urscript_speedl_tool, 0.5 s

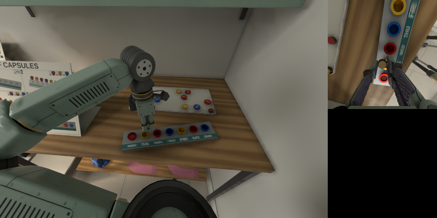R -65 369 291, 0 100 1, 29 1 -96, 22. Base. Head 6 45. Camera 1248, 0 70 71, 100 0 0

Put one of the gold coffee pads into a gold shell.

speedl(in_tool([-0.030, 0.022, 0.011, -0.01, 0.00, 0.25]), a=5)
rq_move(255)
set_base([0.000, 0.000, 0.000])
set_head([0.00, 0.00])
